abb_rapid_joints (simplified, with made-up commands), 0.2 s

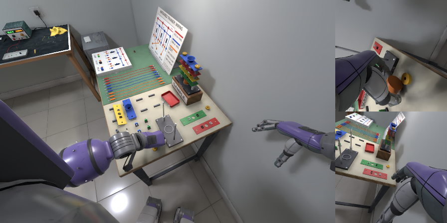R joints 17 93 -31 133 67 -32 28, 328 -249 201, -7 15 -99, 91 42 0, 96, tips 15 -12 123, 21 106 124, 4 106 125, -13 107 122. L joints -1 44 -34 122 13 -41 -23, 313 138 25, 42 19 -89, -42 91 0, 33, tips 15 -13 124, 15 -80 126, 6 -43 72, -10 -42 62. Torso joints 523. Base. Camera 93 20 605, 56 16 -82, 27 -96 0
T_ROB_R: MoveAbsJ [17.3,92.9,-30.9,132.8,66.7,-32.3,28.2], v10, fine, tool0;
T_ROB_R: g_MoveTo 96.0;
T_ROB_R: Set_thumb [15.0,-12.1,123.1];
T_ROB_R: Set_index [21.1,105.7,124.2];
T_ROB_R: Set_middle [4.0,106.3,125.3];
T_ROB_R: Set_ring [-12.5,106.7,121.6];
T_ROB_L: MoveAbsJ [-1.0,43.5,-34.2,122.5,13.1,-41.4,-22.8], v10, fine, tool0;
T_ROB_L: g_MoveTo 33.4;
T_ROB_L: Set_thumb [14.7,-13.5,124.3];
T_ROB_L: Set_index [15.0,-80.3,125.6];
T_ROB_L: Set_middle [6.2,-43.4,72.1];
T_ROB_L: Set_ring [-10.2,-41.5,62.2];
Set_torso [522.6];
Set_base [0.0,0.0,0.0];

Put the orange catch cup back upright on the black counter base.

T_ROB_R: MoveAbsJ [17.3,93.0,-31.0,132.8,66.7,-32.2,28.2], v10, fine, tool0;
T_ROB_R: Set_thumb [14.9,-12.0,123.1];
T_ROB_R: Set_index [21.1,105.6,124.3];
T_ROB_R: Set_ring [-12.6,106.7,121.6];
T_ROB_L: MoveAbsJ [12.2,49.3,-39.0,117.3,42.5,-45.7,-25.5], v300, fine, tool0;
T_ROB_L: g_MoveTo 33.5;
T_ROB_L: Set_thumb [14.7,-12.6,124.3];
T_ROB_L: Set_index [15.0,-80.1,125.6];
T_ROB_L: Set_middle [6.2,-43.2,73.7];
T_ROB_L: Set_ring [-10.3,-41.0,65.2];
